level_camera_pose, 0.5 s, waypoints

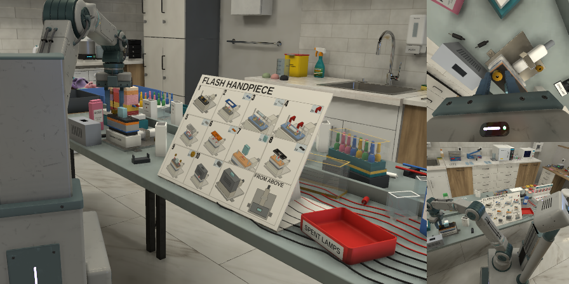R -329 266 1442, -1 100 0, 100 1 9, 32. Base. Camera 384, 1 25 97, 100 -2 0
R418566610499600500600501509032 B500500500

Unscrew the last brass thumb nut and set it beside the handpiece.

R418566610499600499541500409032
